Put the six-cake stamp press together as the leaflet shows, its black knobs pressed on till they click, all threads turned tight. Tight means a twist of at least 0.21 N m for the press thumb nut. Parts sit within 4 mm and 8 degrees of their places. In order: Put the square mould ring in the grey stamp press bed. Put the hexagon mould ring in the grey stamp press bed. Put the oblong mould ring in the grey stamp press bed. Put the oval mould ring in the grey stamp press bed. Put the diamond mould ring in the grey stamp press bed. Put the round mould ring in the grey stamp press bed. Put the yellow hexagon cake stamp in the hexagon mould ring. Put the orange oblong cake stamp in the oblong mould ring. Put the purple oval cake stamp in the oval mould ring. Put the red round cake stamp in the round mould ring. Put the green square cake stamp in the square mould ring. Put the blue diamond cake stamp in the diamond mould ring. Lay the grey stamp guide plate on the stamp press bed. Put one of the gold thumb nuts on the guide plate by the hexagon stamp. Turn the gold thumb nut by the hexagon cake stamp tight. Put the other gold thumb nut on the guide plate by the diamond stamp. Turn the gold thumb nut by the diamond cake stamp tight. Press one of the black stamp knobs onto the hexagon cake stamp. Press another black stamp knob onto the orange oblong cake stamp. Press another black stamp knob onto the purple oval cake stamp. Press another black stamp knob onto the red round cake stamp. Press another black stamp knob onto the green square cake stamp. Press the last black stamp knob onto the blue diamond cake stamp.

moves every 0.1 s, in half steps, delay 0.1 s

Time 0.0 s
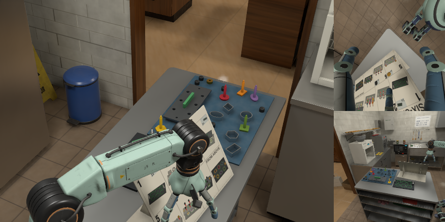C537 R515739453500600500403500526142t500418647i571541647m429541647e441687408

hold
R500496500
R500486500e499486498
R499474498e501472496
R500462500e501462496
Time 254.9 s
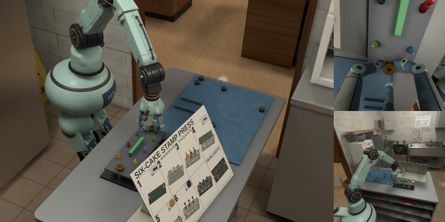C537 R488781590500600500431500572024t500480646i517510646m483510646e451667650

Rt500504498i495498498m504496498
R500498500t500501499i498499499m502499499
R500498500500498500500t500499500i501500500m499501500
R500498500500492500500t500497500i503501500m497502500
R500498500500484500500t500497500i503502500
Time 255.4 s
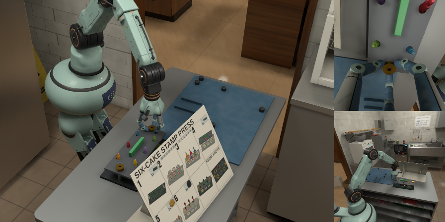C537 R488781590500600500429500570028t500478646i519510646m481511646e451667650

R500498500500462500500
R500500500500436500500t500498500
R500500500500416500500t500498500i501501500m499501500
R500500500501404502500i501501500m499501500
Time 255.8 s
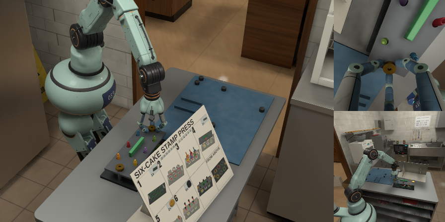C537 R488781590500600500409500541032t500475646i521512646m479512646e450667650

R500500500501398502500m499501500
R500500500500398500500
R500500500500396500500
R500500500500396500500
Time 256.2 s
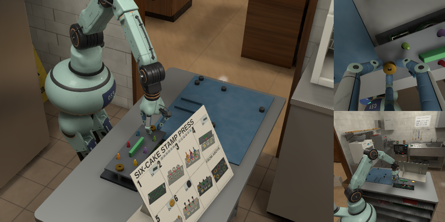C537 R488781590500600500410500457035t500474646i522513646m478513646e451667650

R500500500500396500500
R500500500501398502500
R500500500501398502500
R500500500500396500500
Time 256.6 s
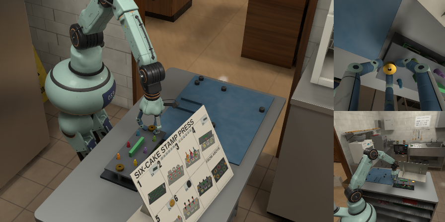C537 R488781590500600500457500410035t500474646i522513646m478513646e451667650

R500500500500396500500
R500500500500396500500
R500500500501396502500
R499500498501396502500
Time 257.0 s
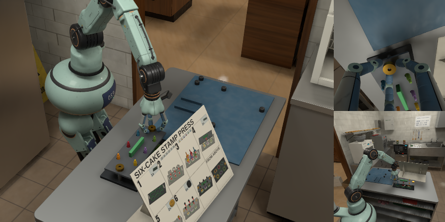C537 R488781590500600500534500406035t500474646i522513646m478513646e450667650

R500500500500398500500
R500500500500396500500
R500500500500396500500
R500500500501396502500
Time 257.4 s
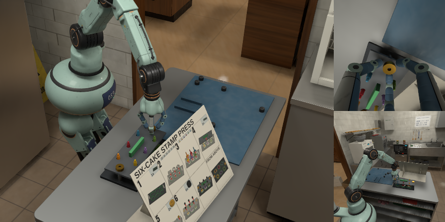C537 R488781590500600500594500467035t500474646i522513646m478513646e450667650

R500500500499396503500
R500500500498396501500
R500500500500396500500
R500500500501396502500
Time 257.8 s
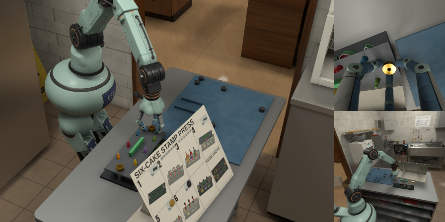C537 R488781590500600500590500543035t500474646i522513646m478513646e450667650

R500500500501396502500
R500500500500396500500
R500500500500396500500
R500500500500396500500
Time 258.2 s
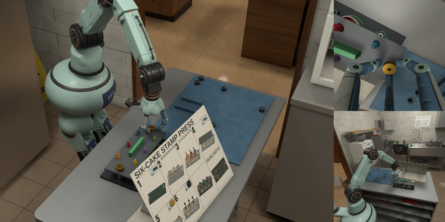C537 R488781590500600500533500594035t500474646i522513646m478513646e450667650

R500500500500410500500
R500500500498428501500
R500500500498458501500
R500500500500484500500
